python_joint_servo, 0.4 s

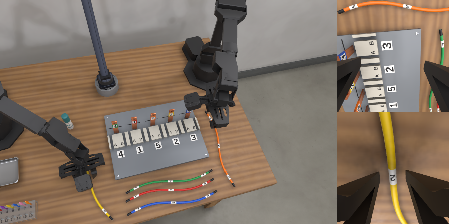R joints 48 21 105 -15 45 57, 386 -169 17, 26 1 -97, 0 100 1, 27. L joints 28 -1 96 1 83 -76, 377 297 195, 1 -3 -100, 97 -24 2, 66. Camera 706 -56 999, -43 24 -87, 36 93 8
right.servo_j([0.830, 0.358, 1.832, -0.260, 0.783, 0.998])
right.gripper.move(0.027)
left.servo_j([0.486, -0.009, 1.681, 0.023, 1.441, -1.326])
left.gripper.move(0.066)

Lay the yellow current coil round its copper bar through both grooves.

right.servo_j([0.829, 0.361, 1.840, -0.272, 0.779, 1.007])
right.gripper.move(0.015)
